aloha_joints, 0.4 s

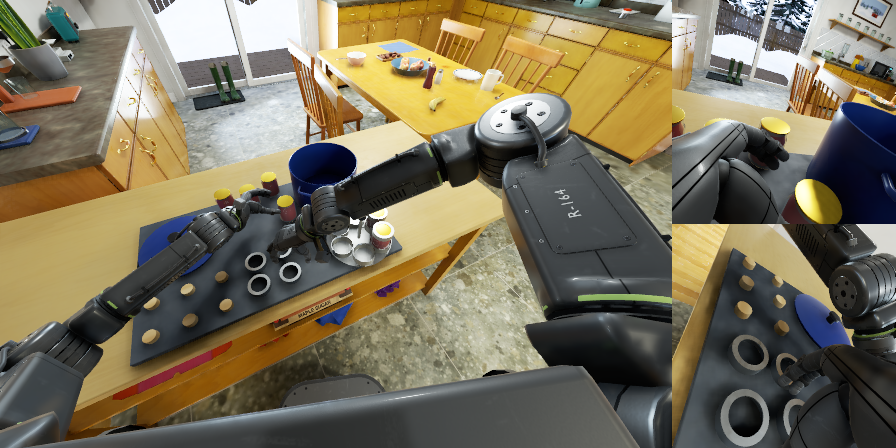R joints 99 18 -122 107 78 -24 17, 423 65 83, 0 0 -100, 20 98 0, 65, tips 13 1 104, 20 78 106, 5 78 105, -8 34 55, -18 33 50. L joints 35 44 -52 99 18 -29 109, 607 120 99, 35 -79 -50, -91 -40 0, 67, tips 13 0 104, 20 -79 105, 5 -79 105, -8 -34 55, -18 -33 50. Torso joints 718. Base. Camera 129 -7 582, 61 -8 -79, -12 -99 0
[0.615, 0.760, -0.913, 1.736, 0.319, -0.510, 1.904, 0.83, 0.013, 0.000, 0.104, 0.020, -0.079, 0.105, 0.005, -0.079, 0.105, -0.008, -0.034, 0.055, -0.018, -0.033, 0.050, 1.722, 0.317, -2.128, 1.863, 1.358, -0.412, 0.296, 0.80, 0.013, 0.001, 0.104, 0.020, 0.078, 0.106, 0.005, 0.078, 0.105, -0.008, 0.034, 0.055, -0.018, 0.033, 0.050, 0.718, 0.000, 0.000, 0.000]

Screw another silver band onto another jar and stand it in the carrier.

[0.615, 0.760, -0.913, 1.737, 0.319, -0.509, 1.904, 0.83, 0.013, 0.000, 0.104, 0.020, -0.079, 0.105, 0.005, -0.079, 0.105, -0.008, -0.034, 0.055, -0.018, -0.033, 0.049, 1.619, 0.270, -2.122, 1.812, 1.198, -0.408, 0.399, 0.81, 0.013, 0.000, 0.104, 0.020, 0.078, 0.106, 0.005, 0.078, 0.105, -0.008, 0.035, 0.055, -0.018, 0.033, 0.050, 0.718, 0.000, 0.000, 0.000]
